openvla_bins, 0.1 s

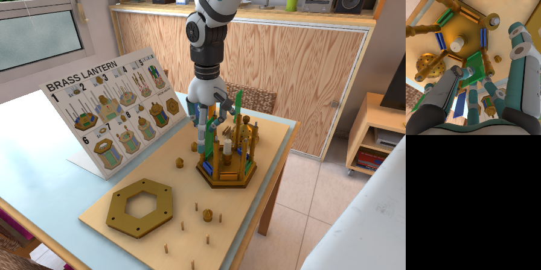R 15 -23 634, 3 80 60, -87 -27 41, 3, tips 0 -8 147, 94 -30 143, 7 8 148, -6 8 148, -98 -32 141. Camera 488, -1 -82 -58

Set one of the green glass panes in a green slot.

128 129 129 128 128 128 5 128 126 129 128 128 128 130 129 129 127 130 129 128 128 129
